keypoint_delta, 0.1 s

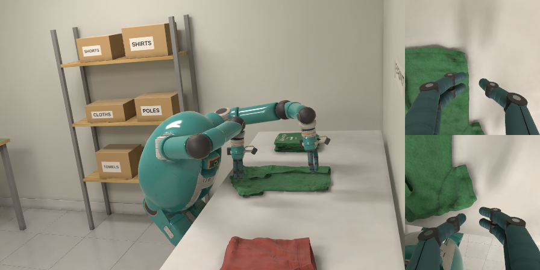R 84 705 1779, -4 100 4, -12 4 -99, 23, tips 0 -20 146, 12 20 147, -12 20 147. L 401 695 1749, 6 100 -7, -33 -4 -94, 23, tips 0 20 145, 12 -19 146, -12 -20 147. Base. Camera 809, -3 27 96, 99 11 0

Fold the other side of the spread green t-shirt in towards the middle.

R506509502499499496502499504t500500500i500500500m500500500 L504512504501500499503499508t500500500i500500500m500500500 B500500500
